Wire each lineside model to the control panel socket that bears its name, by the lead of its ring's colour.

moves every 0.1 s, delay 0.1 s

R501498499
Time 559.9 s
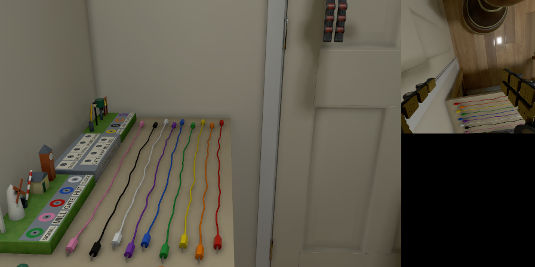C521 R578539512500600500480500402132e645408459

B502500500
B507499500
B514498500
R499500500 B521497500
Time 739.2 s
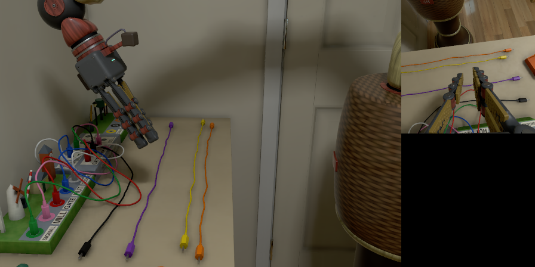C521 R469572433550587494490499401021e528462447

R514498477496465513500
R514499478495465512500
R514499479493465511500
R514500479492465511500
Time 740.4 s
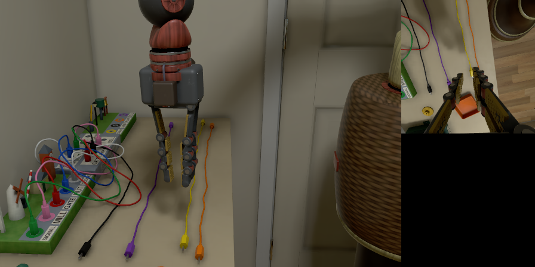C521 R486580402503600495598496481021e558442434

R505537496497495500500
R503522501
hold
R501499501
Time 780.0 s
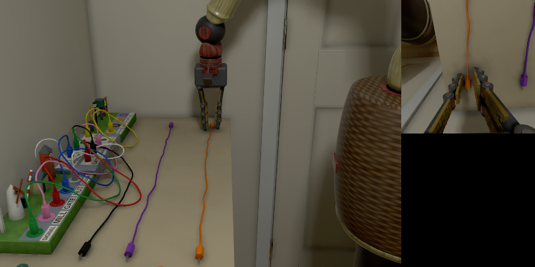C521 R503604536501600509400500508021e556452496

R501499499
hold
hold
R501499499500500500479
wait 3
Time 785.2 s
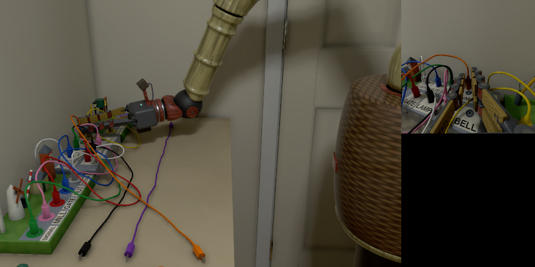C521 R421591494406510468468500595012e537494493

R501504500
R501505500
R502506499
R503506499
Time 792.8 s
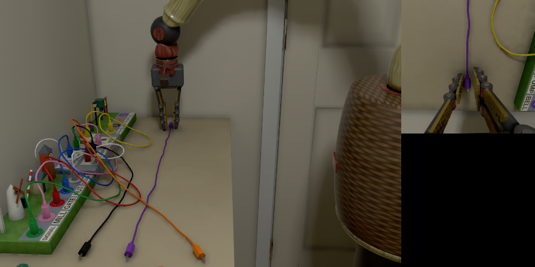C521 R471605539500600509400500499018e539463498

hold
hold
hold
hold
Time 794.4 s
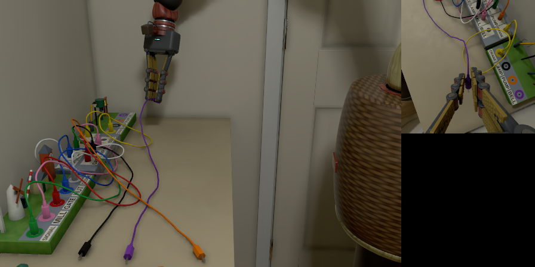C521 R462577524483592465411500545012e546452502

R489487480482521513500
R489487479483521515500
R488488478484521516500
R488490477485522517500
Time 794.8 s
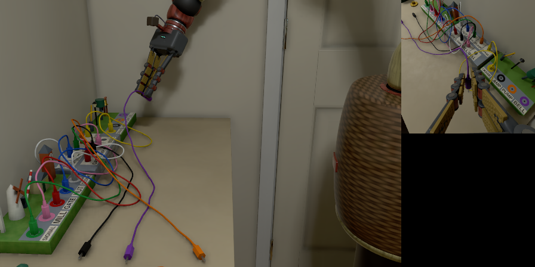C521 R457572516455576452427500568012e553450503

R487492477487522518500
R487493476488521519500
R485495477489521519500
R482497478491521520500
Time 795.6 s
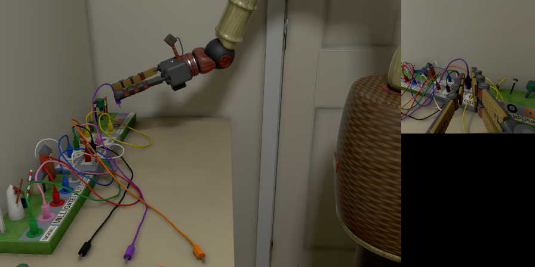C521 R442570499406525477476500597012e555463490

R482542497499510509500
R491537499
R497523500
Re501518498
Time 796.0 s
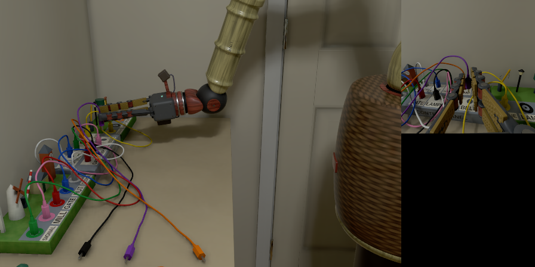C521 R433585497401511491491500600012e545484487

Re504510498
R501498500
hold
hold
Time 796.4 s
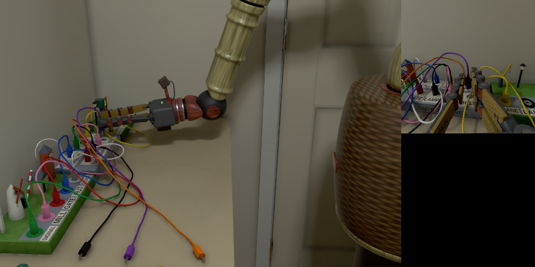C521 R433588497401511491491500600012e546487486

hold
hold
hold
R503499501
R503500502
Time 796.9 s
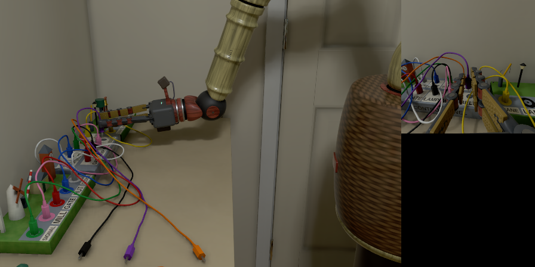C521 R433588497401511491491500600012e545487486

R503501502
R502503501
R502504500
R501504500
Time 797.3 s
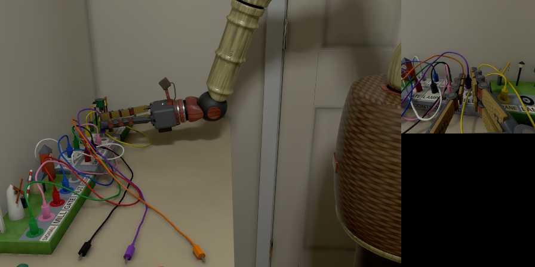C521 R434589498401511491491500600012e545488487

R501503500
R501503500
R502505499
R502505499
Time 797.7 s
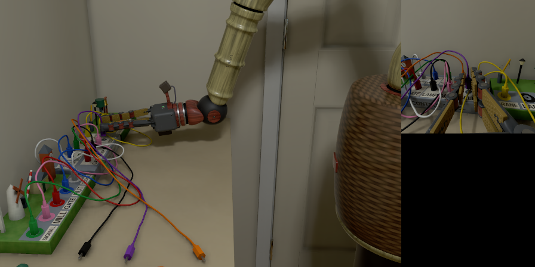C521 R434591498401510491491500600013e545490487

R503506499
R503508499
R504508499
R505508499
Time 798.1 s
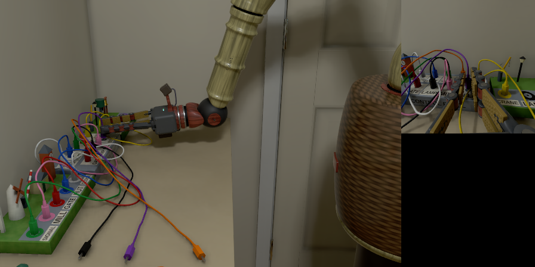C521 R434593498401509491491499600013e544492487

R505510499
R505511498
R506513498
R506514498
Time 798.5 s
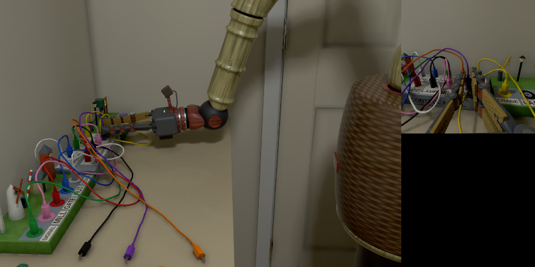C521 R434593498401508491491499600013e544493487

R506516498
R506514498
R507514498
R508516498
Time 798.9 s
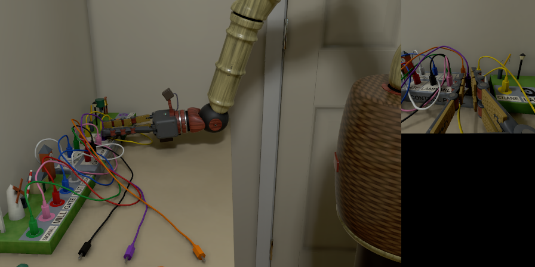C521 R435595498401507491491499600011e543495488

R500499500500500500500
hold
hold
hold
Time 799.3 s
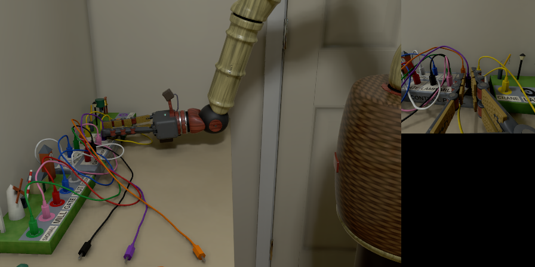C521 R435595498401507491491499600011e544495488

hold
hold
R501498500
hold
hold
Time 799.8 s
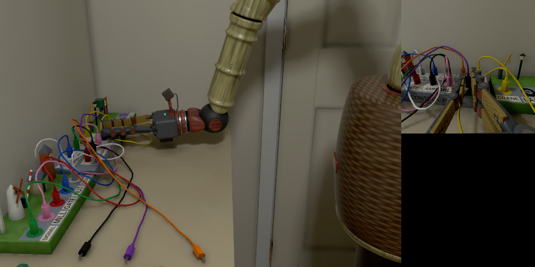C521 R435595498401507491491499600011e544495488

hold
hold
R501498500500500500510
hold
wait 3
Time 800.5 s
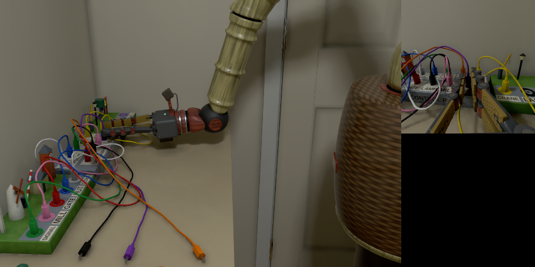C521 R435595498401507491491499600012e544494488

hold
hold
hold
R509496500
R522490501
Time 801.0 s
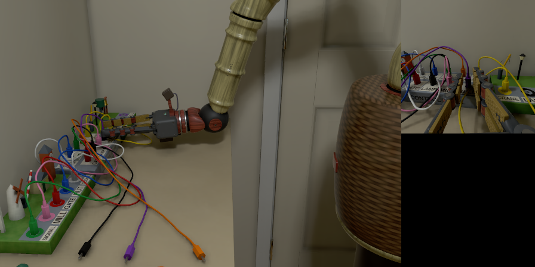C521 R435595498401507491491499600021e544494488

R534477500500497499500
R540460496500491498500
R538455486501482496500
R531466474502473492500
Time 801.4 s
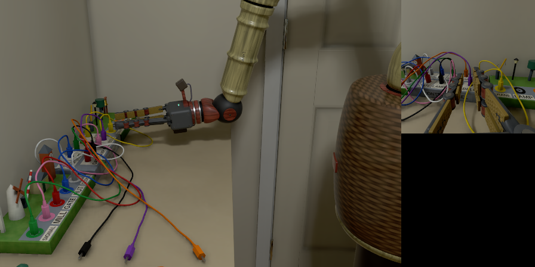C521 R446587497401509487486499599021e551483489

R522481469503466490500
R515490471504463490500
R512494476506462490500
R510495478508462491500
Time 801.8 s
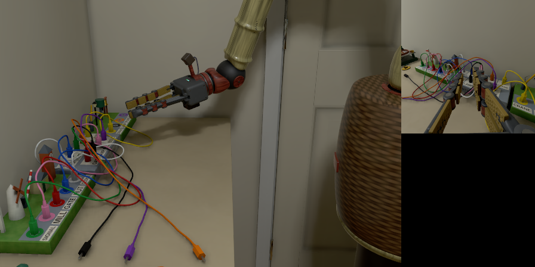C521 R456577486417521449447499585021e556470496

R509494480509463493500
R507495479510463494500
R506495479510463494500
R505496478511463495500
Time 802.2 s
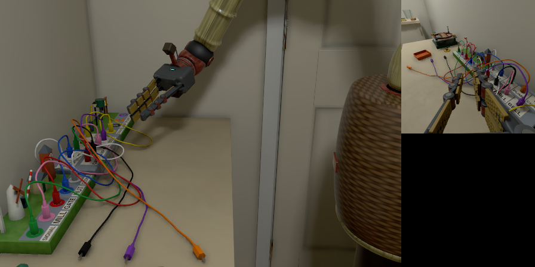C521 R459576477455537419412499548021e548469499

R505497478512463497500
R505496476512463499500
R506496475511463501500
R506496474511463502500
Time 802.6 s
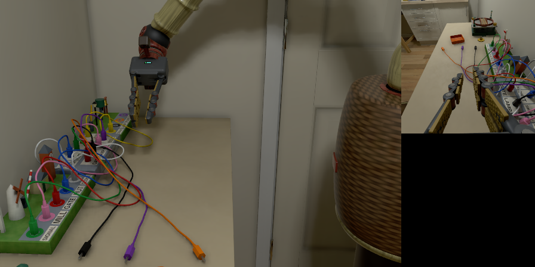C521 R461575468501552414400499499021e536473494

R507497474511464503500
R507496473511464505500
R508497473510464506500
R508496473509464507500
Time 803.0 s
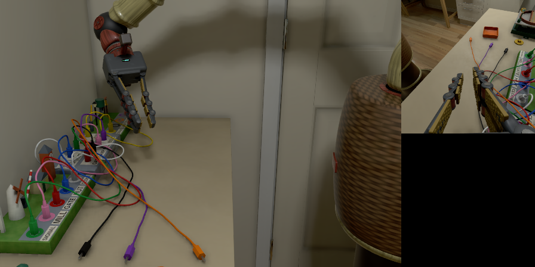C521 R464574458538565434414499450021e526476481

R509497473507464508500
R509497473506464509500
R510497473505464510500
R511497474504464511500
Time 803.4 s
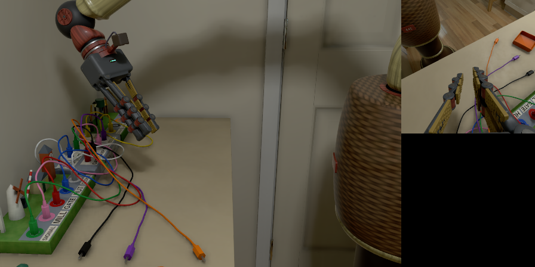C521 R467574446556576467449499414021e523474464

R512498474503464511500
R513498475502464511500
R512498475500464511500
R513498475498464511500
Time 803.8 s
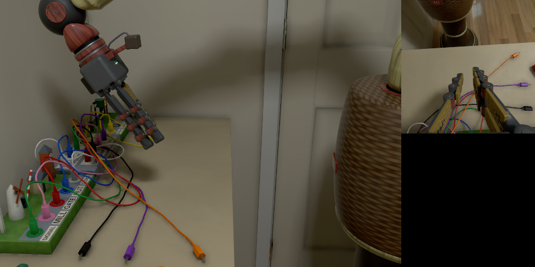C521 R471574435552585499498500400021e528466447

R513499475496465511500
R514498476495465511500
R514498477494465510500
R514499478493464509500
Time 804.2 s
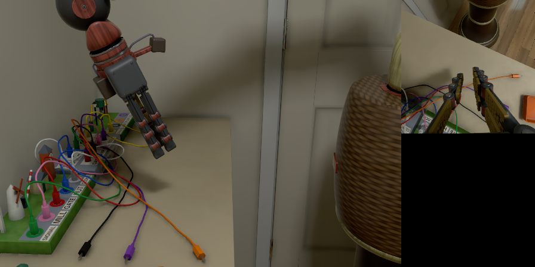C521 R476574425533593517547499412021e541456437

R513500478492464508500
R513500478491465507500
R513500478490465506500
R513501478489465504500
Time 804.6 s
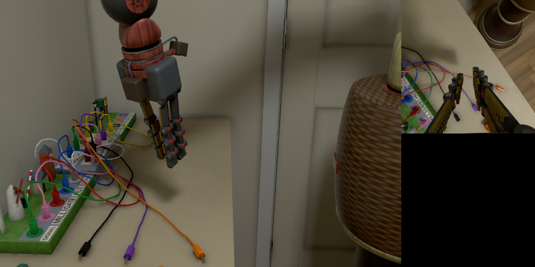C521 R481575415512597519584500446021e554447433

R514502477488464503500
R514504475488464502500
R516508470488465500500
R517514464488465498500
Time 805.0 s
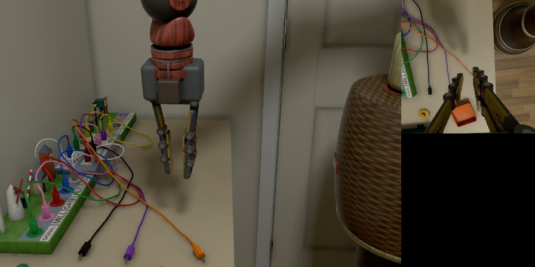C521 R486577406500600506600500494021e562442434

R516526466490469498500
R513540475493478498500
R509544486495488498500
R505538495497495499500
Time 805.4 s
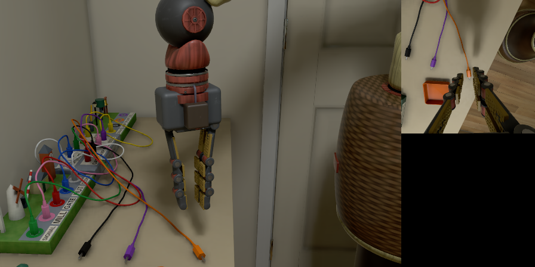C521 R492587392502600494594500535021e560447430

R501524500
R502510502
hold
hold
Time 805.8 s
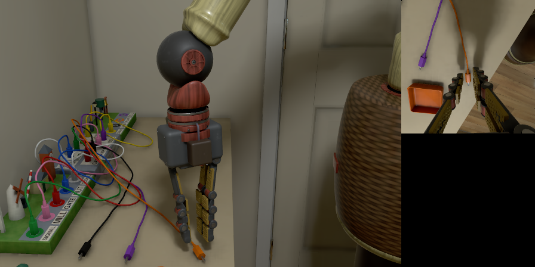C521 R493599391504600492592500540021e556453428

hold
hold
R499502501
R498506502
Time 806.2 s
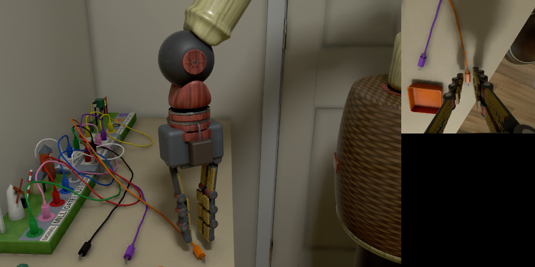C521 R493599391504600492592500540021e556453428

R499510502
R500510501
R501508500
R502506500
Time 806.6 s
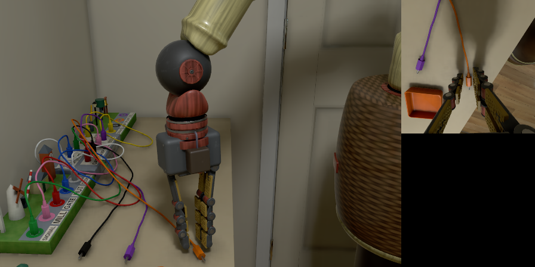C521 R492603391504600492592500539021e554456427

R502503501
hold
R501499501
hold
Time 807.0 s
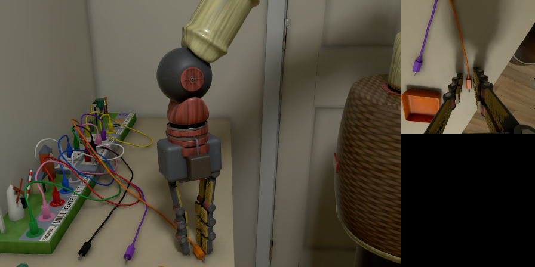C521 R492605391504600492592500539021e553457427

hold
R501499501500500500479
hold
hold
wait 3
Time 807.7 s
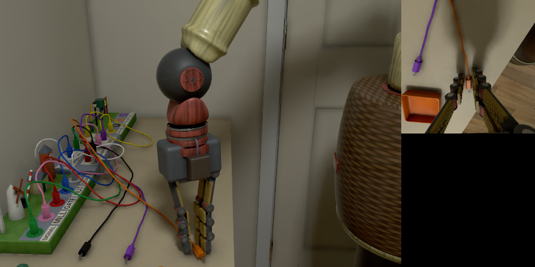C521 R492605391504600492592500539014e553457427

hold
hold
hold
hold
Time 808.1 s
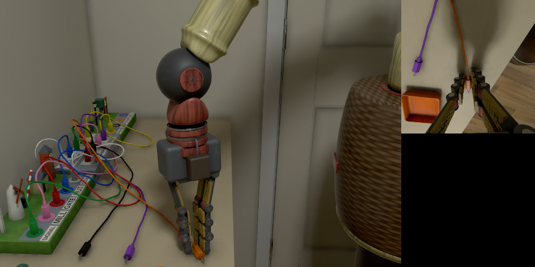C521 R492605391504600492592500539013e553457427

R500491502
R499479506
R495466517500504500500
R491459533500512500500
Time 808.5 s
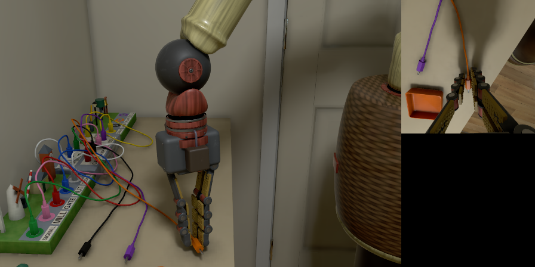C521 R492600393503600492592500539012e554455428

R487463543500521500500
R488473542500526500500
R490484536501529499500
R492489530501530500500
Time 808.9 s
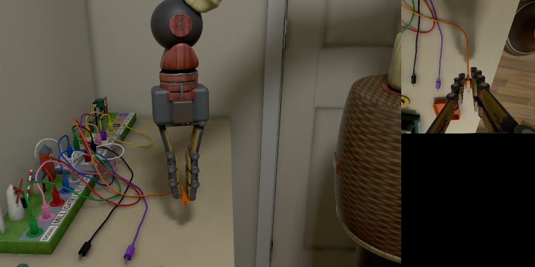C521 R487587409501600490599500511012e558446438

R493491526501530500500
R494491524501530500500
R495491523501530500500
R495493522501530500500
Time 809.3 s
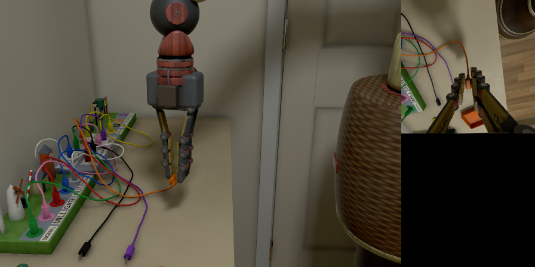C521 R484584419498600492595500468012e559443443

R495493520501530500500
R495493520501530500500
R495493519501530500500
R495493520501530499500
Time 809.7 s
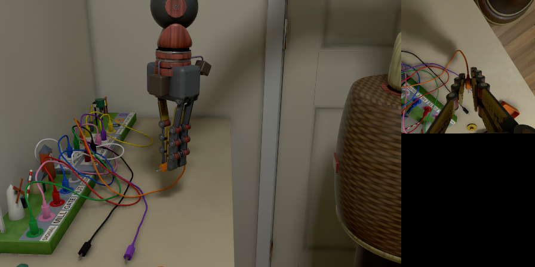C521 R481582427495600494573500432012e560441446

R495493520502530498500
R494493520502530498500
R494494520502530497500
R495494520501529496500
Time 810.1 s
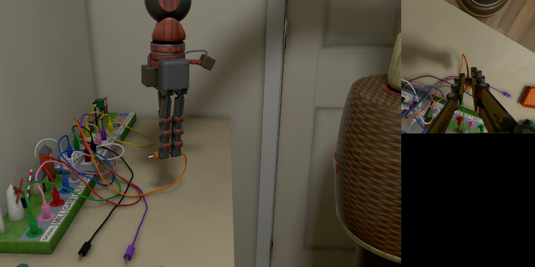C521 R478580435496600498538500408012e559440448

R495494520501529496500
R495494520501530495500
R494494520501530495500
R494494520500529494500
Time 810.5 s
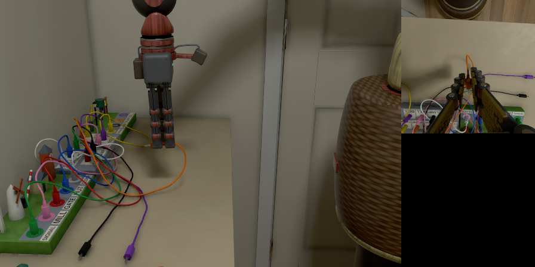C521 R476578443503600500497500400012e555441451

R494494520499529494500
R494495521498529494500
R494494521497529494500
R495495522496529493500
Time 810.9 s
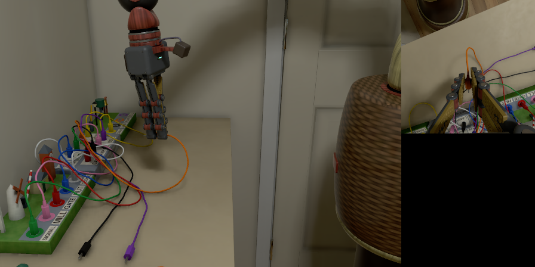C521 R473576451511599495457500410012e550443455

R495495521495528494500
R495495521495528494500
R495495521494528495500
R496495521493529495500
